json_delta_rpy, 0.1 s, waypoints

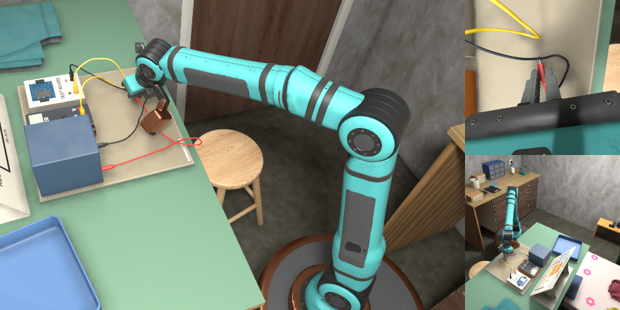R 779 -308 41, 35 -27 -90, -67 -75 -3, 10. Camera 464 618 986, 0 -64 -77, -98 -17 14

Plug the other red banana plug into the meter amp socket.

{"arm": {"position": {"x": 11.1, "y": 52.6, "z": 30.0}, "rotation": {"roll": 26.4, "pitch": -12.5, "yaw": -30.7}, "grip": 0.00}}
